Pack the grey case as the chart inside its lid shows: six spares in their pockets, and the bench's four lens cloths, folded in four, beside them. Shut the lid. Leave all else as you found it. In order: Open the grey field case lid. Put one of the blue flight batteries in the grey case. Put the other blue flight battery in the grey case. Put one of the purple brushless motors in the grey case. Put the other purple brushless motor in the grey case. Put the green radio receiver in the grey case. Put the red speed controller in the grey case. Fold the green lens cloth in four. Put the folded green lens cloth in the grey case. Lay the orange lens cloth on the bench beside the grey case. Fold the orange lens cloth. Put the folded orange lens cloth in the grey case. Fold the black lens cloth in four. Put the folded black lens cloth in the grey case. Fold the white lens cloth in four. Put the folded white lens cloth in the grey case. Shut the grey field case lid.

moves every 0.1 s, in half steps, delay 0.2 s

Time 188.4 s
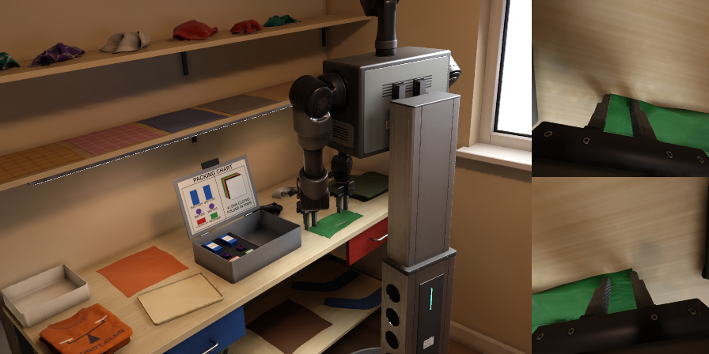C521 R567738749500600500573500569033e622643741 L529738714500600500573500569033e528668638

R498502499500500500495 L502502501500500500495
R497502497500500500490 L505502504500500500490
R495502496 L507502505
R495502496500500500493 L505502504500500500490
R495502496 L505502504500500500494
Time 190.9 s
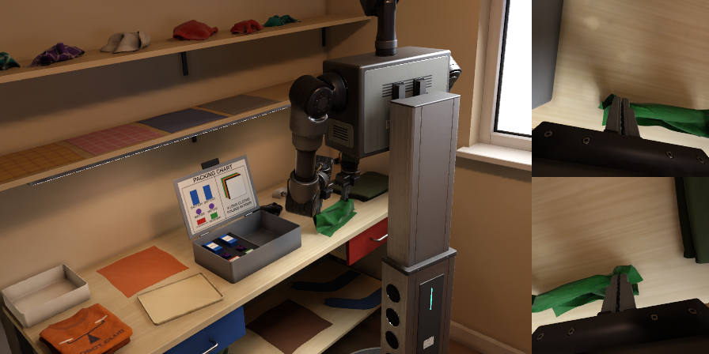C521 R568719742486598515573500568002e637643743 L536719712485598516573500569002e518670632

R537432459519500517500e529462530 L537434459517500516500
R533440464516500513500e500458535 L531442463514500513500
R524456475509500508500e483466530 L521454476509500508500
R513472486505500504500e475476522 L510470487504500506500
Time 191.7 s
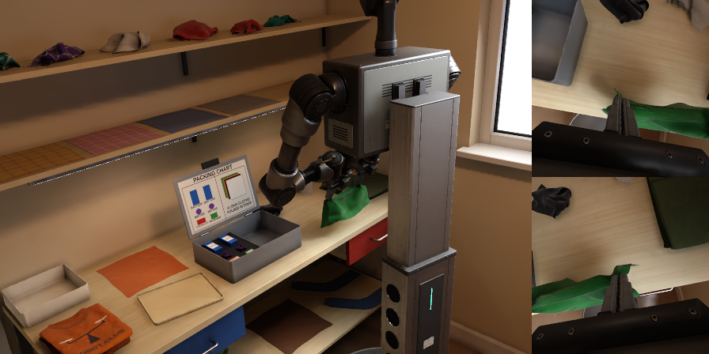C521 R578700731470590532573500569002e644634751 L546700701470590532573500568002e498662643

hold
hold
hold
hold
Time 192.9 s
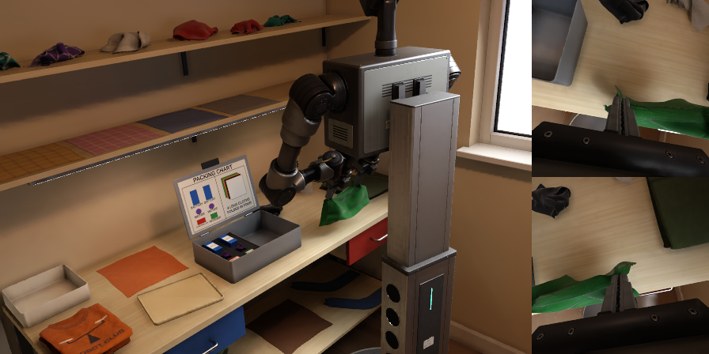C521 R578700731470590532573500569002e644634751 L546700701470590532573500568002e498662643

hold
hold
hold
hold
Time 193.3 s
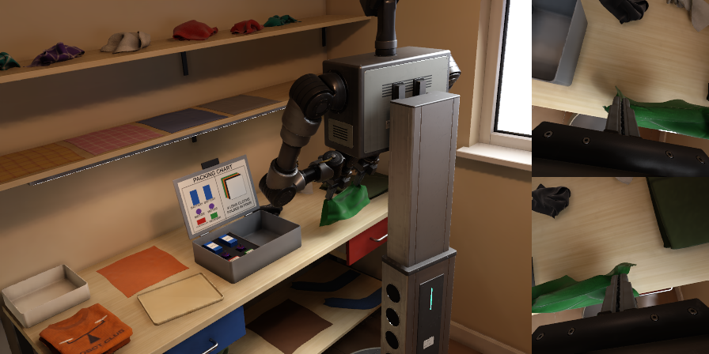C521 R578700731470590532573500569002e644634751 L546700701470590532573500568002e498662643

hold
hold
hold
hold
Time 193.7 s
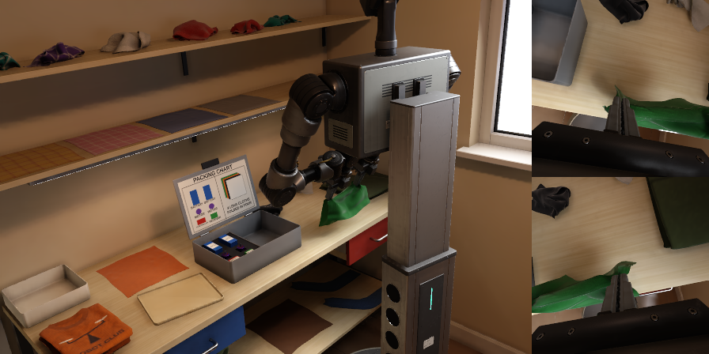C521 R578700731470590532573500569002e644634751 L546700701470590532573500568002e498662643

hold
Le502502494
Le507508488
Le512510483
R500504500 L500504500e512510483
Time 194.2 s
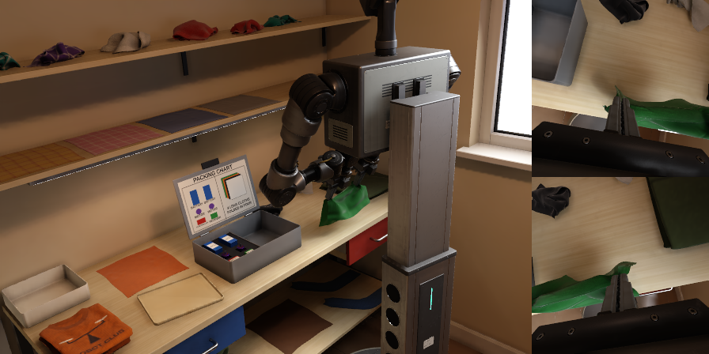C521 R578700731470590532573500569002e644634751 L546700701470590532573500568002e498662643

R499522502497500497500e513500499 L499522502499500497500e510510481
R496538505493500495500e519504495 L495538507496500494500e509512478
R488542512493500495500 L488544512492500492500
R481538520493500495500 L481540518492500492500
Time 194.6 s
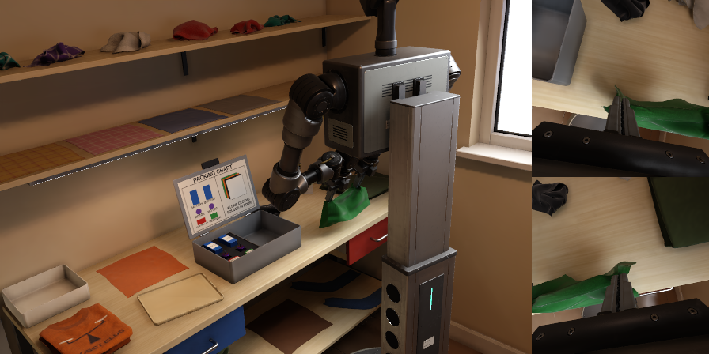C521 R578703732472591531573500568002e645634750 L546703702471591531573500568002e500664639

R476534527492500492500 L476534527492500492500
R469532532491500492500 L471532533491500492500
R462530538489500491500 L464530539491500492500
R460530542489500491500 L460530542491500492500
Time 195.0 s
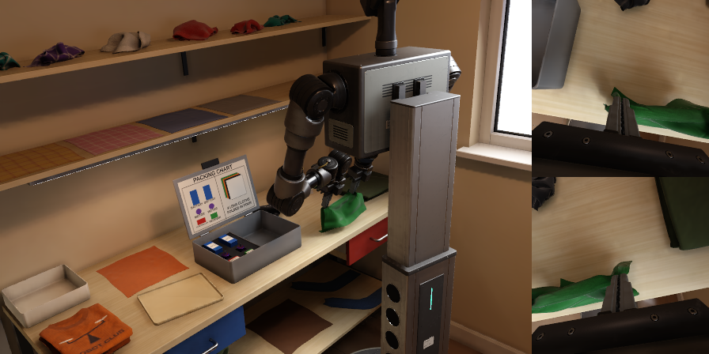C521 R574711736476594526573500568002e646635749 L542711706476594525573500568002e504667634

R460532544488500488500 L459534546489500489500
R460536544486500487500 L460536544488500488500
R463538541486500487500 L460538542488500488500
R464540539488500488500e430492496 L461542540488500488500
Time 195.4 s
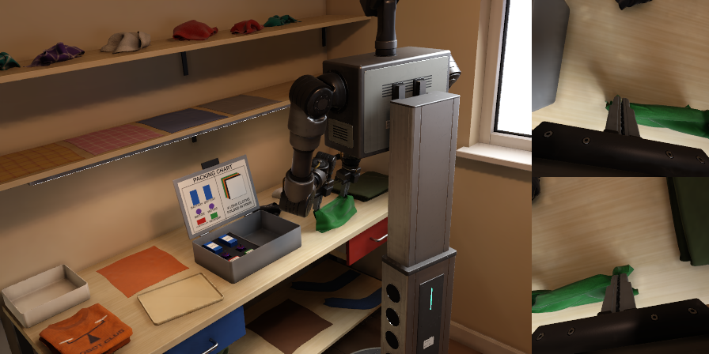C521 R566718745484597517573500568002e637635750 L534718715484597517573500569002e513669633

R465542537488500488500 L465542537488500488500
R467542536489500489500 L467542536489500489500
R471542531489500491500 L471540531491500492500
R476540527491500492500 L476538527491500492500
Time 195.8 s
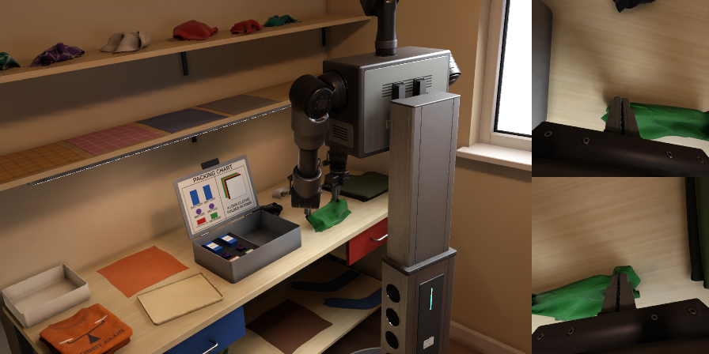C521 R558727753493599508573500568002e622634749 L526727723493599508573500569002e521667640

R482534523492500492500 L481534520491500492500
R486530518494500493500 L487528516494500493500e488478543
R490522513 L489522511497500497500e486484529
R494514508 L491514507
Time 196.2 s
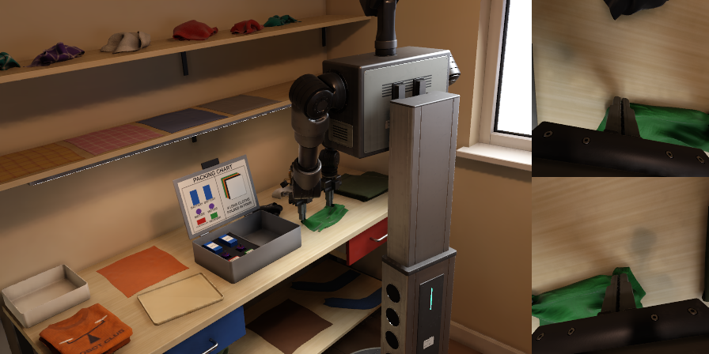C521 R553735758499600500573501569002e606634743 L521735728499600501573500568002e522663651

R498508504 L497508503
hold
R502500501
hold
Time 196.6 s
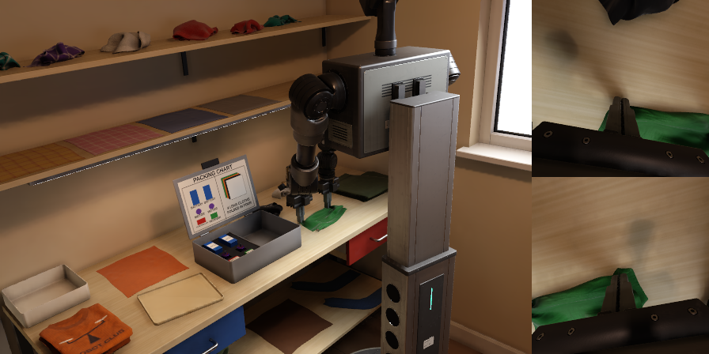C521 R552737760500600500573500569002e598633739 L520738730500600500573500568002e520660655

hold
hold
R500504500 L500502500
R500508500500500500506 L500506500500500500510
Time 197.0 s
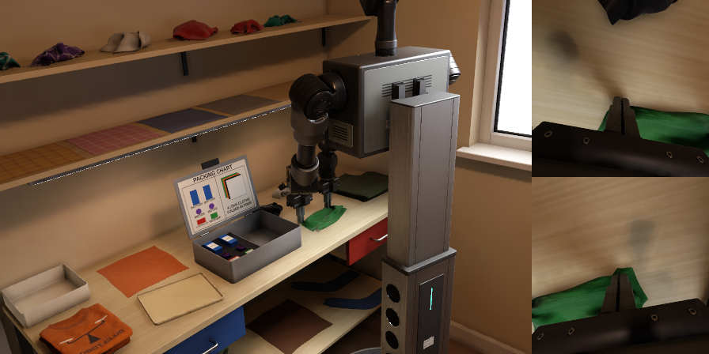C521 R552737760500600500573500569002e598633739 L520738730500600500573500568002e520660655

R502508501 L499506497500500500506
R506504502500500500511 L495504496500500500511
R507502505 L493502495
R507502505500500500506 L494502493500500500514
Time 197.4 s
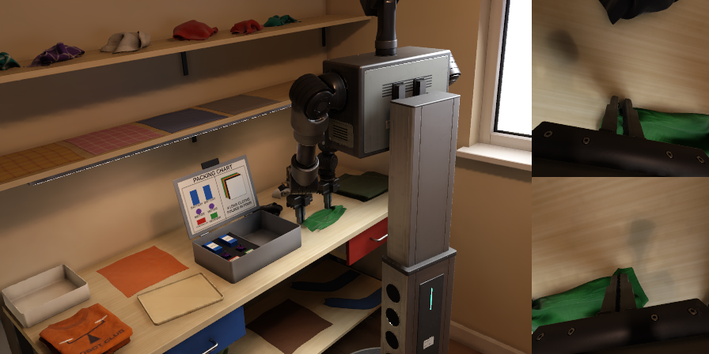C521 R552738760500600500573500569010e597634738 L520738729500600500573500568006e520660656

R508502508 L494502493
R508502506500500500507 L493502495500500500506
R508502506 L493502495
R506502507500500500507 L493502495499500502507
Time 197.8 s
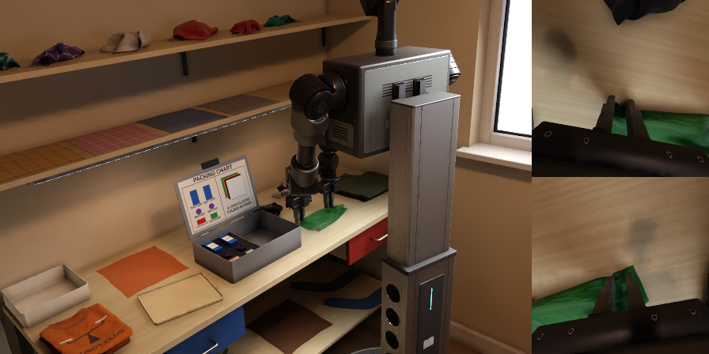C521 R553738761500600500573500569025e598634739 L519738728500600500573499568025e520661654

R506502507 L493502495
R506502507 L493502495
L495500496
R504500502
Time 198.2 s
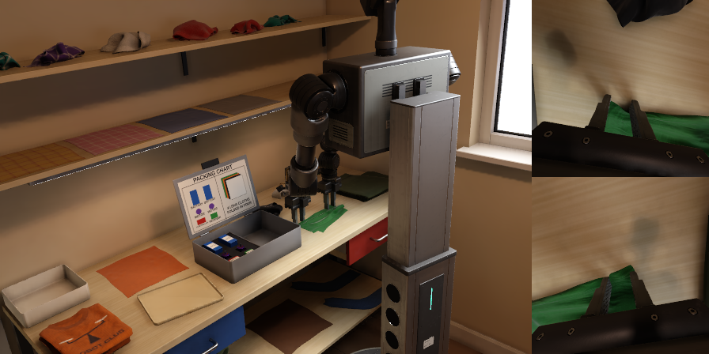C521 R554738762500600500573500569032e599634739 L517738727500600500573500568032e519662653

R502490501 L500490500
R500476500 L502476501
R499456502 L500454500
R503442497 L502442496
